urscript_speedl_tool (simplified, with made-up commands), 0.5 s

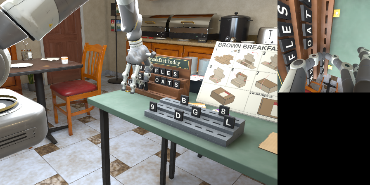R 29 259 1065, 22 95 22, -68 31 -67, 6, tips 0 -16 176, 30 110 168, 0 13 178, -30 110 168. Base. Camera 340, 0 29 96, 100 -1 0

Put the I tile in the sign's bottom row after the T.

speedl(in_tool([0.001, -0.003, 0.016, 0.04, 0.00, 0.00]), a=5)
rq_move(255)
set_thumb([0.000, 0.000, 0.000])
set_index([0.000, 0.000, 0.000])
set_middle([0.000, 0.000, 0.000])
set_ring([0.000, 0.000, 0.000])
set_base([0.000, 0.000, 0.000])
